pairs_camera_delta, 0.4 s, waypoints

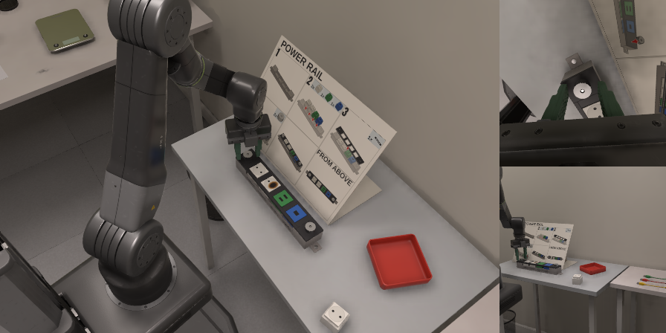R -5 -37 1212, -1 61 80, 98 -16 13, 42. Camera 1005, 0 -61 -80

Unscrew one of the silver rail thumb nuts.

position x=+0 y=+2 z=+2 grip=-40
